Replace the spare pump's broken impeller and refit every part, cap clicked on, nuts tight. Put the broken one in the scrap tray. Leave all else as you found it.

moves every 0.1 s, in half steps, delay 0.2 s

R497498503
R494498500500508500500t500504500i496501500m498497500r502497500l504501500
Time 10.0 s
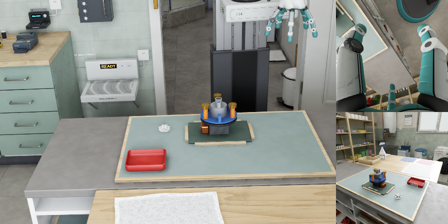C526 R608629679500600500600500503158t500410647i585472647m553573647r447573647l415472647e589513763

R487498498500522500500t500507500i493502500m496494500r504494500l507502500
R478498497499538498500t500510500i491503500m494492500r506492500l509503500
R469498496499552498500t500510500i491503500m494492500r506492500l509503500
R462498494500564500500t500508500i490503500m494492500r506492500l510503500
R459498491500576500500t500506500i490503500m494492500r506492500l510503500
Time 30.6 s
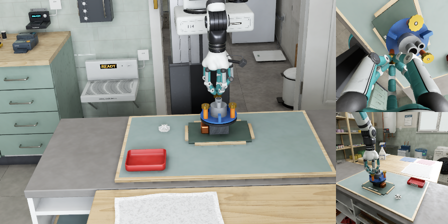C526 R534667638500600500400500505014t500485646i514495646m509512647r491512646l486496646e530525702

R496498501500608500500
R498500501500608500500
R499500503500596500500
R499498503500556500500
hold
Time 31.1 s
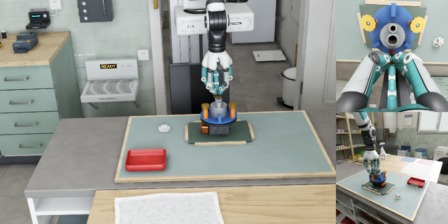C526 R534667638500600500450500587014t500485646i514495646m509512647r491512646l486496646e530525702

hold
R499508503
R497516503500492500500
R497512503500456500500
R497506503500416500500i500500501
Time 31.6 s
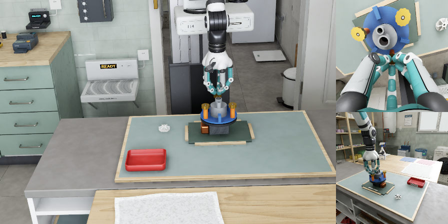C526 R534668638500600500473500596014t500485646i514495646m509512647r491512646l486496646e530525702

R497506503500396500500l499500501
R497506503500390500500
R497508503500390500500i501498501
R497508503500390500500
R497508503500390500500i501498502l499500502
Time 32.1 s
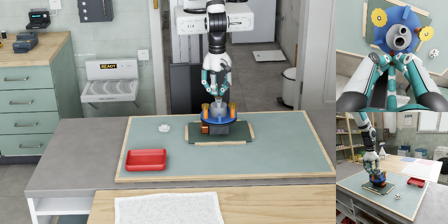C526 R534668638500600500417500556015t500485646i513497646m509513647r490512647l486495646e530526701

R497508503501390502500l498500502
R497508503501390502500i502497502
R499508503500390500500
R497508503502390499500
R497508503500390500500
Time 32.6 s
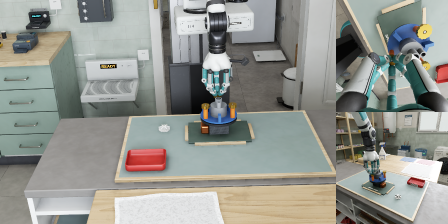C526 R534668638500600499408500461014t500485646i513496646m509513647r491512647l487495646e530526701

R498508505500390500500
R498510505501390502500
R497510503501390502500i503497501l497501502
R497510503500390500500
R497508503500392500500i503497502l496501502
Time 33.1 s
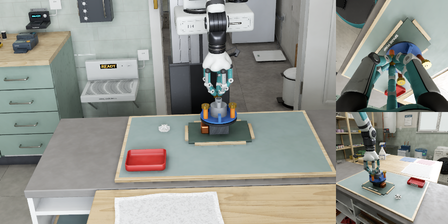C526 R534668638500600500483500402014t500485646i514496646m509513647r491512647l487495646e530525701

R497508503500390500500
R499508503500390500500i502497502l495502502
R497508503500390500500
R497510503501390502500l494502502
R497510503501390502500
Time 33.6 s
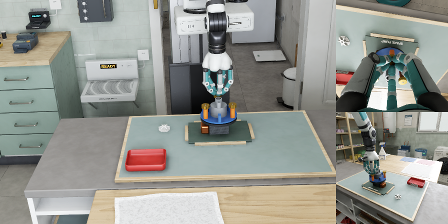C526 R534668638500600500566499425014t500485646i514496646m509513647r491512647l487495646e530525701

R499508503500390500500m499499500
R499508503500390500500l494501503
R499508503500390500500i503496503
R499508503500390500500
R497510503500390500500l493501503
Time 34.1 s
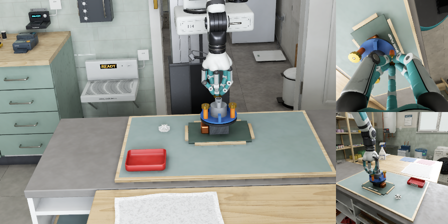C526 R534668639500600500597500524014t500485646i514496646m509513647r491512647l487496646e530526701

R499510503500390500500
R499510503502390499500i504495503
R499504503502418499500
R499494503500462500500m500499499
R499490503500516500500l493500503
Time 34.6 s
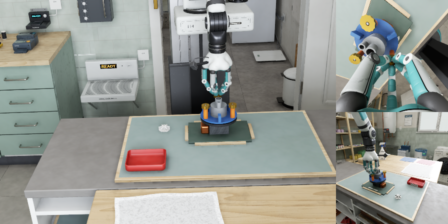C526 R534668638500600500533500595014t500485646i513496646m509513647r491513647l487496646e530525701

R499494503499566498500i502499500l498499501
R497496503499596498500i498503498l504499498
R497498503500606500500l505499498
R498498501500606500500
R498498501500606500500i499501499l502500499
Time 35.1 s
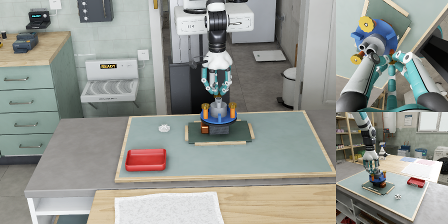C526 R534667639500600500555500584013t500485646i516493648m509511646r491512647l482496648e530525702

R499498503500606500500
R499498503500606500500
R499498503500606500500
R498498501500606500500
R499500503500606500500
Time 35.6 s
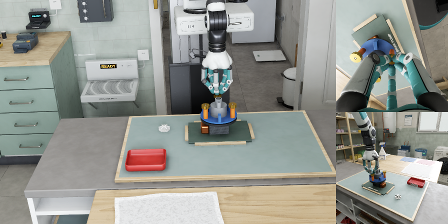C526 R534667639500600500600500501013t500485647i514495646m509512646r491512647l485495647e530525702

R499500503500606500500
R497500503500606500500
R496498501500606500500
R499498503499606498500
R499498503497606499500
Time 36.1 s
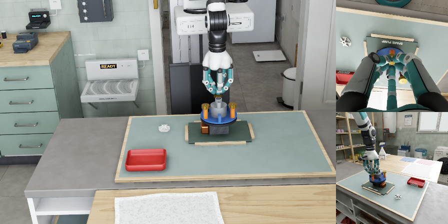C526 R534667639500600500557500418013t500485647i514495646m509512646r491512647l486495647e530525702

R499498503500606500500
R498498501500606500500
R498498501500606500500
R499500503500606500500
R499498503500580500500
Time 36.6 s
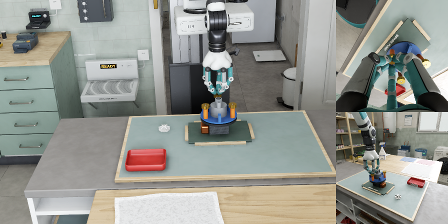C526 R534667639500600500464500407013t500485647i514495646m509512646r491512647l486495647e530525702

R497498503500538500500
hold
hold
R498500501
R500508500
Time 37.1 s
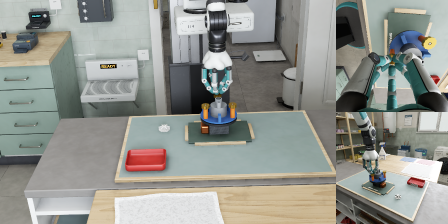C526 R534667639500600500420500440013t500485647i514495646m509512646r491512647l486495647e530525702

R500516500500492500500
R499512503500458500500
R499508503499420498500m500501501
R499508503500400500500
R499508503500396500500i501501501m501501501r501502501
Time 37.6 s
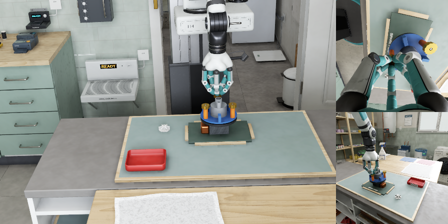C526 R534668638500600500434500425013t500485647i514495646m508511646r491511646l485495647e530526701

R499508504500396500500l502501499
R498508505502396499500r501503501
R497508503503396501500m502502501l502502499
R497508503501396502500r501504501l502502499
R497508503500396500500i501500501m502502501l502502499
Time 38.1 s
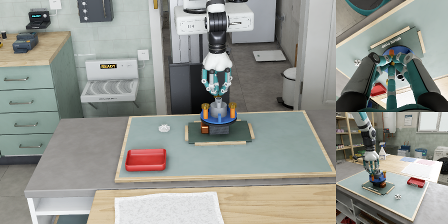C526 R534668638500600499512499401012t500485646i514496646m508512646r491510646l485495647e530525702

R499508503500396500500i501500502m502501502r501504502
R499508503500396500500i501499502l503501499
R499508503501396502500
R499510503501396502500m503501502
R499510503500394500500
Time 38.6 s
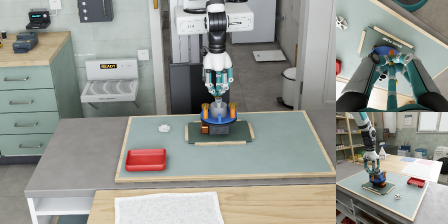C526 R534668638500600500591500459013t500485646i514496647m508512647r492512647l485496647e530525702

R497510503500396500500
R497510503500396500500i501498501r499503501
R497510503500396500500
R497508503498402501500
R497502503498438501500m503502501
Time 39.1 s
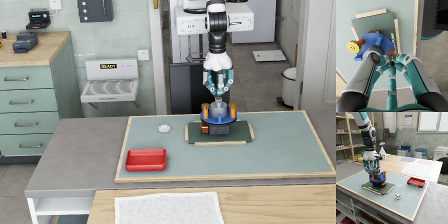C526 R534668638500600500586500550013t500485646i514496647m508512647r492512647l485496647e530526701

R497494503500476500500m504502501r499501501l503501498
R497492503r499498499
Ri500500499m500500499r500498499l501500499
R499496503m498499499r500498499l499499501
Rl498499501
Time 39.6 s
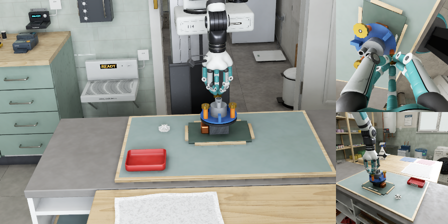C526 R534667638500600500562500578016t500485646i515494648m512514648r491513647l488496645e530525702

Rm498499500
hold
Rt500496500i503499500m501502500r498503500l496499500
Rt500492500i506498500m504506499r496505500l493498500
Rt500490500i509497500m506508499r494508500l490497500
Rt500492500i508498500m505507500
hold
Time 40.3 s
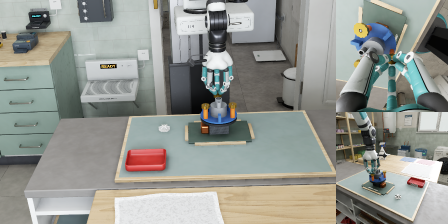C526 R534667638500600500562500578020t500482646i517494646m510514646r489514646l484495646e530525702

hold
R499504503
R499512503
R499516503
R497518503
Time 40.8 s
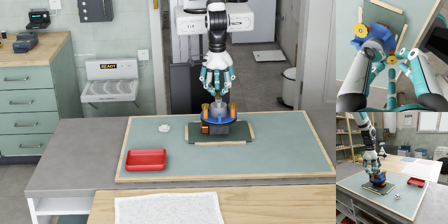C526 R534667639500600500562500578035t500474646i524492646m515521646r485521647l476492646e530525702

R497514503
hold
hold
hold
R498490501500514500500t500503500i497501500m498498500r502497500l502501500
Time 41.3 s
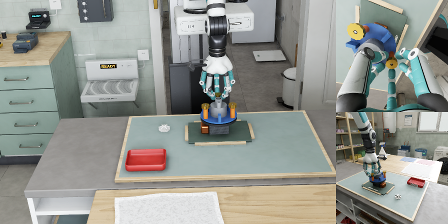C526 R534671639500600500562500578036t500474646i525492646m515521646r485521647l476492646e531527700

R498484501500532500500t500507500i494502500m496495500r504495500l506502500
R498486501500552500500t500510500i491503500m494492500r506492500l509503500
R499492503500570500500t500505500i495501500m497496500r503496500l504501500
R499496503498584501500t500503500i495502500m497496500r503496500l505501500
R499498503498594501500t500506497i492503496m495493496r506492495l508502496
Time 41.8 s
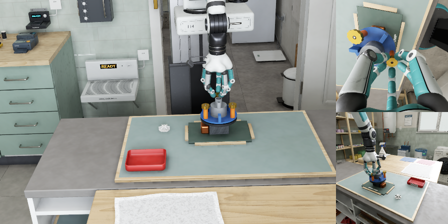C526 R534669639500600500578500563025t500480647i520494647m512517647r488517647l480494647e530526701

R499498503499600498500r505493495
R499498503499602498500t500506497i493503496m495493496r505493496l507502496
R496498501500602500500i493503496m496494496r505493496l508502496
R497496503500602500500t500504498i492503495m495493495l509503495
R497496503500604500500t500505498i490504495m494492495r506491495l510503495
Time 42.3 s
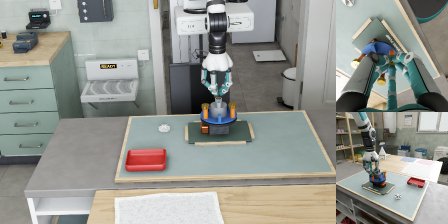C526 R534669639500600500598500482013t500486645i515494646m509512646r491512646l484495646e530525702

R497494503500604500500t500506497i489504494m493491494r507490494l511503494
R497494503500602500500t500507497i488505493m492490493r507489493l512504493
R497494503499602498500t500507496i487505492m492489492r508488492l513504492
R497492503499604498500t500508495i486505491m491488491r508487491l515504491
R499492503500604500500t500509495i485506491r509486490
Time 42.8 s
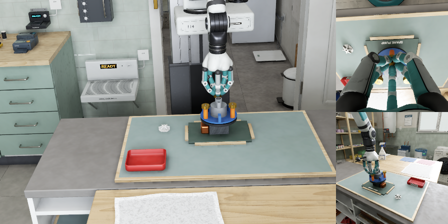C526 R534669638499600500543500410013t500487645i515494646m509512646r492512646l485496646e531525702

R499490503500604500500t500510494i484506489m489486489r510485489l517505489
R499490503499602498500i483506489r510484488l518505489
R499490503499602498500t500511493i481507488m488484488r511483487l519505488
R499488503500604500500t500512493i480507487m487484487l520506487
R499488503500604500500t500513492i479507486m487483486r512482486l521506486
